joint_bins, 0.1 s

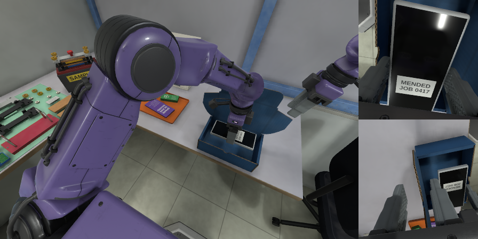R joints 138 -4 3 60 45 -95 -59, 609 -138 230, -4 26 -97, -100 0 4, 35. L joints 142 -12 24 85 16 -62 -47, 521 9 112, 0 -10 -99, 100 0 0, 76. Torso joints 681. Base. Camera 120 36 575, 59 31 -75, 46 -89 0

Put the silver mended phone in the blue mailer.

128 128 128 128 128 128 128 94 124 127 127 128 126 133 126 188 128 128 128 128
